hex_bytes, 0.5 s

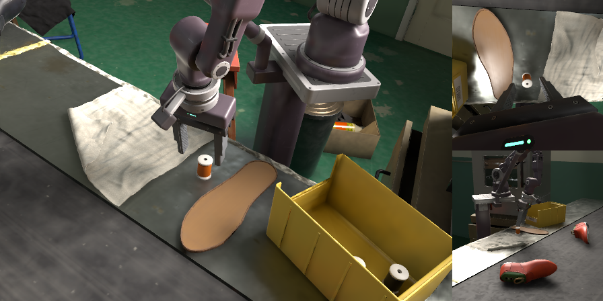R 14 524 621, 10 96 26, -94 0 35, 60. Camera 1380, 7 64 77, 99 -11 0

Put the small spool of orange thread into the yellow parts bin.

7CD7EBA408008008008B8
